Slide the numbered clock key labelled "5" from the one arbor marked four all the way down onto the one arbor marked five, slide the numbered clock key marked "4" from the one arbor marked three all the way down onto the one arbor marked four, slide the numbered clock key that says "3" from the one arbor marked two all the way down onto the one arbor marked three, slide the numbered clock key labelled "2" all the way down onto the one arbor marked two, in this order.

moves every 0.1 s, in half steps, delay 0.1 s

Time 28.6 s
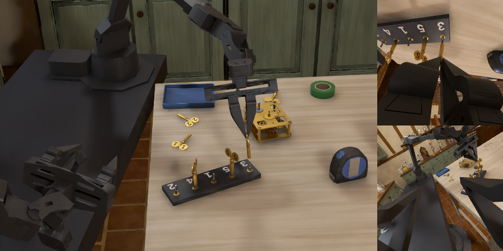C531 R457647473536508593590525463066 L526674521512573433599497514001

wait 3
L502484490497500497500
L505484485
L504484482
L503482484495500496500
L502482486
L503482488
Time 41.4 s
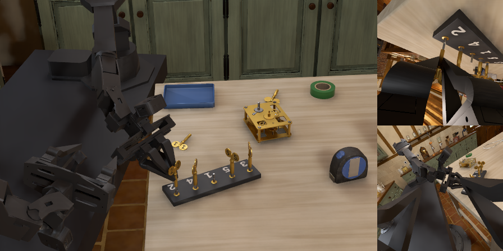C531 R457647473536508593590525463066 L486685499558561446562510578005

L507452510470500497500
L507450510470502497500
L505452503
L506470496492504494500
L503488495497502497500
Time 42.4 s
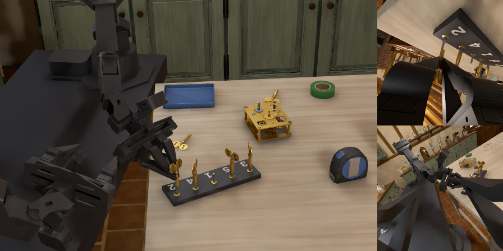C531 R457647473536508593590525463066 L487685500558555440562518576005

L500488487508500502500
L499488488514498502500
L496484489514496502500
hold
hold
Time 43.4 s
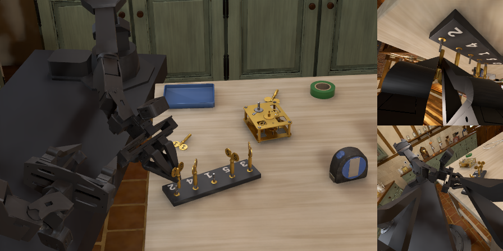C531 R457647473536508593590525463066 L487686500558562447561509578005

L489428504475502497500
L489442506475504497500
L488456503479506497500
L492462498486506498500
hold
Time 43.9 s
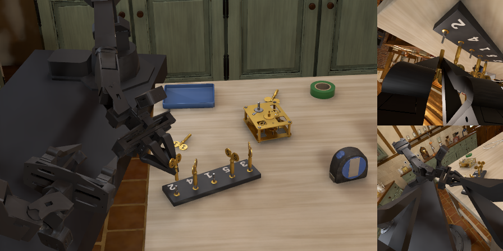C531 R457647473536508593590525463066 L486683501559556441561517577005

hold
hold
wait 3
L502472492
L505484489494500499500
L506492487
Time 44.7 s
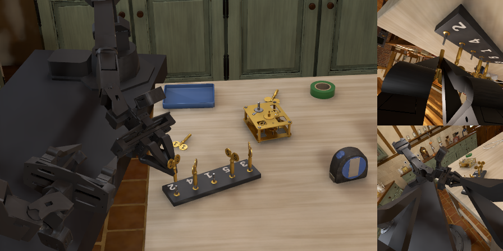C531 R457647473536508593590525463066 L486683501558555439562519576005

L508496488
L507492485
L507486485
L507484485
L506484487
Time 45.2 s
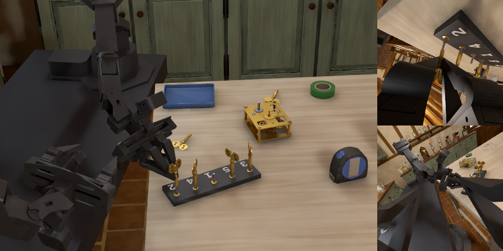C531 R457647473536508593590525463066 L486685501558555440562518576005

L504486486502500501500
L502486486508500502500
L501488487513498501500
L500488491514496504500
L499490493509494504500
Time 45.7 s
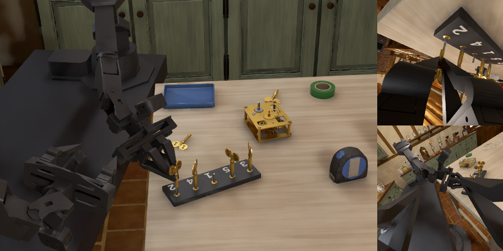C531 R457647473536508593590525463066 L486685499557559444563512577005

L500490496
hold
hold
L502478496487498499500
L501470498479496497500
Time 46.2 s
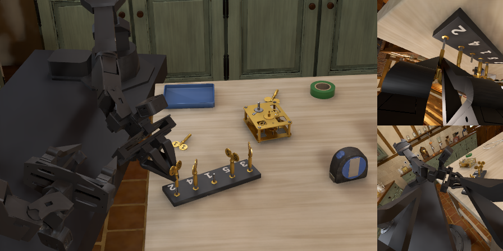C531 R457647473536508593590525463066 L486685499558562446561511578005

L501478498483496499500
L500486496495498497500
L499488493505500498500
L497488492511498501500
hold
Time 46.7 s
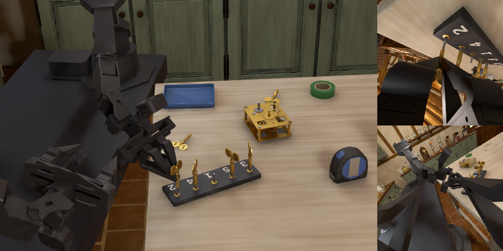C531 R457647473536508593590525463066 L487685499560559446559513579005

L499490493504496502500
hold
hold
L498466504483502499500
L499448511470506497500
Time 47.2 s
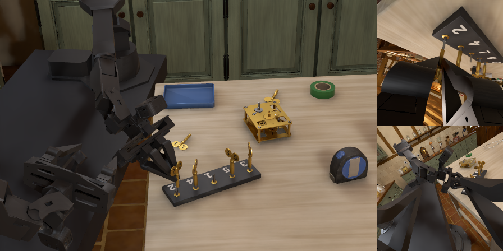C531 R457647473536508593590525463066 L487685499560561448558511581005

L497446512470508497500
L500450504
L503470499491506496500
L505490498497502497500
L505490494
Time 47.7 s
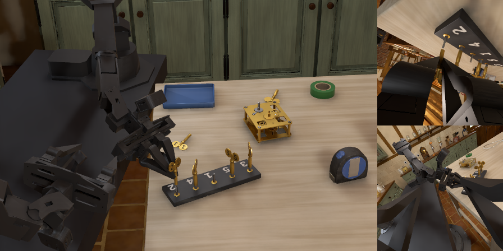C531 R457647473536508593590525463066 L486685501559555441560519578005

L507490490496500498500
L508490488
L507484485
L507484485501500498500
L504484486507500499500
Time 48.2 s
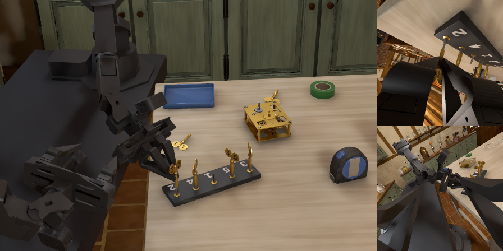C531 R457647473536508593590525463066 L486686500559555441561518577005

L503486488513498501500
L502488490514494504500
L502488492
hold
hold
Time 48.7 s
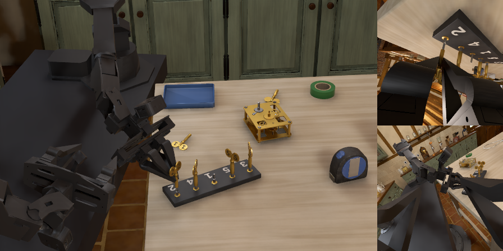C531 R457647473536508593590525463066 L486685499559561447560510579006

L506464501483498499500
L507444508470500497500
L507442508470502497500
L507446503
L508462497489502495500
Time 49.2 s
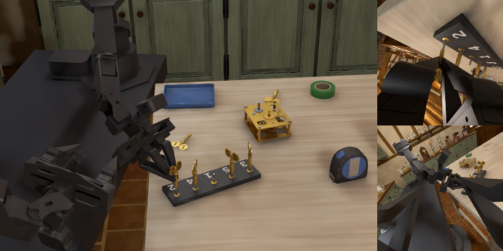C531 R457647473536508593590525463066 L486686500559557443559518579005

L509478495494500495500
L509480491
L509478486495500497500
L509480486495500497500
L509478484
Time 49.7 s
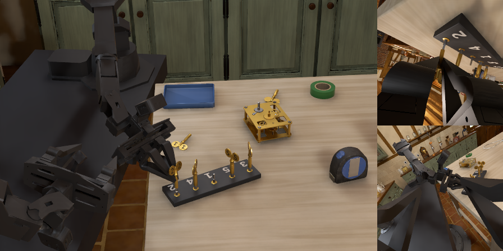C531 R457647473536508593590525463066 L486686500559556442560518578005

L507478485500498500500
L507478485506498501500
L504480486513498501500
L503480488513496501500
hold
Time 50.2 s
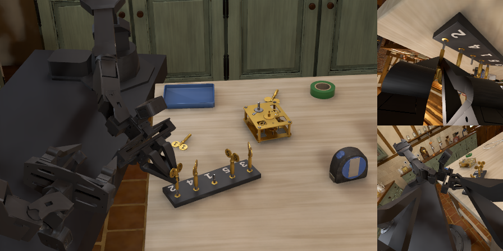C531 R457647473536508593590525463066 L486686498559560446560511579005

L503478493501496503500
hold
hold
L504488495495500497500
L504498495495502497500
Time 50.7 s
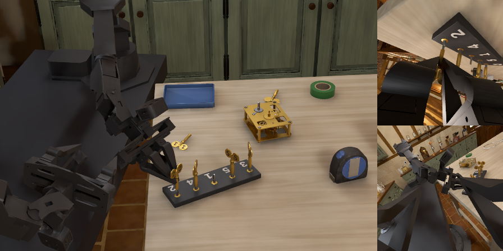C531 R457647473536508593590525463066 L486686498559562449559511580005

L505502498
L503506497
hold
hold
L503492497
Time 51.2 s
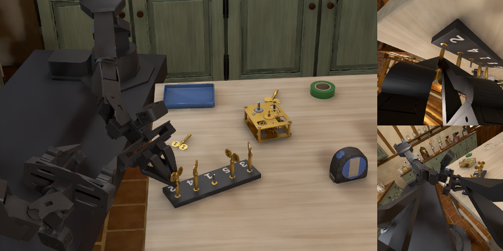C531 R457647473536508593590525463066 L487688498559561447560511579005

hold
L503492499498500499510
L503492499498500499508
hold
hold
hold
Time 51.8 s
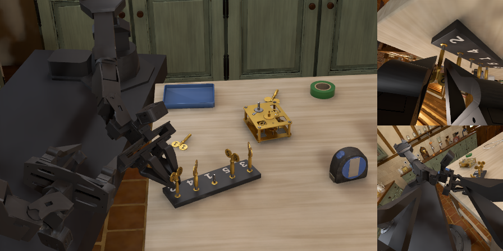C531 R457647473536508593590525463066 L487688498559561447560511579013

hold
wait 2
L495472502495500497500
L486454507492500498540
L476444513492500498540
L468428516492502498540
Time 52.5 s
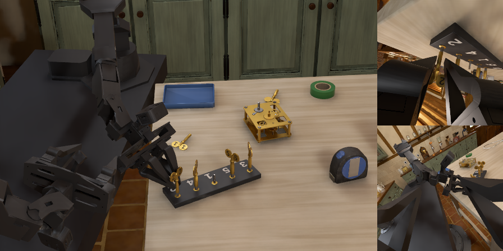C531 R457647473536508593590525463066 L486690499559562448559511580013

L473408510490502498523
L487392505492500498500
L507372508495496502500
L526356516498490510500
L552356535502486521500
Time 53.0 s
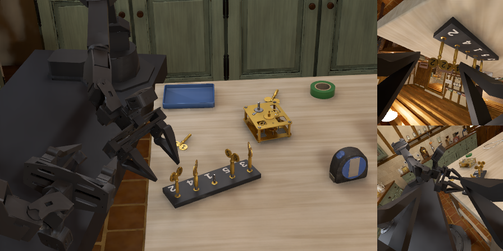C531 R457647473536508593590525463066 L482679502558563449560509579066

L577372558505482531500
L596398573504486539500
L605418579500490544500
L597434576491498542500
L584444567485502537500
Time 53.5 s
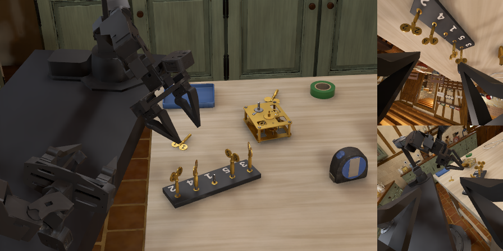C531 R457647473536508593590525463066 L495666513547578459553511584066

L563450553480506528500
L544458538479508521500
L529460524480506515500
L516460514481504509500
L508460506485502504500
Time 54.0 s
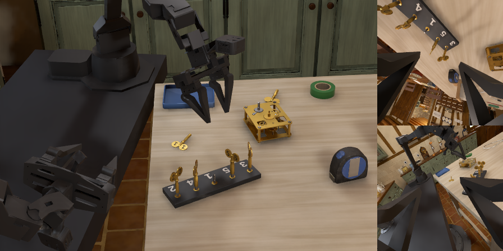C531 R457647473536508593590525463066 L510664525527584453552528580066

hold
hold
hold
hold
hold
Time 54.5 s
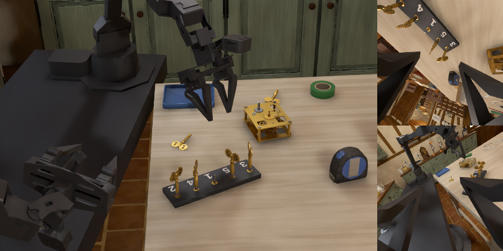C531 R457647473536508593590525463066 L510664525525583450552532579066

hold
hold
hold
hold
hold
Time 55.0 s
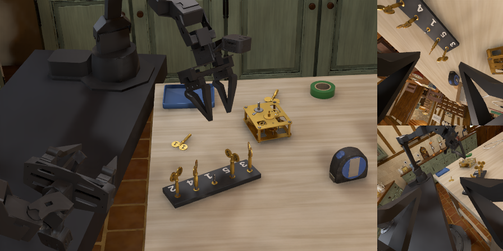C531 R457647473536508593590525463066 L510664525525583450552532579066

done
